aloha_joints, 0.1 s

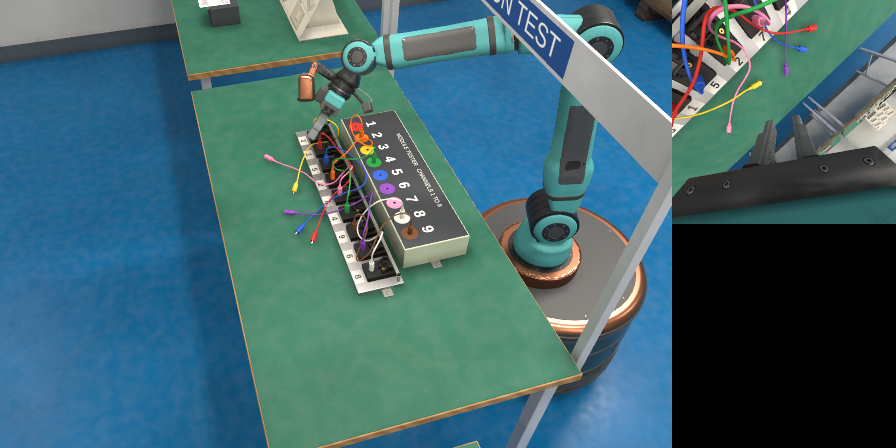R joints 14 1 102 34 49 -12, 774 -80 985, 59 29 -76, 16 88 45, 24. Base. Camera 925 1175 1962, -11 -68 -72, -99 17 0
[0.242, 0.011, 1.784, 0.590, 0.850, -0.211, 0.21, 0.000, 0.000, 0.000]

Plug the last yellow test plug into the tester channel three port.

[0.222, 0.069, 1.756, 0.504, 0.889, -0.489, 0.21, 0.000, 0.000, 0.000]
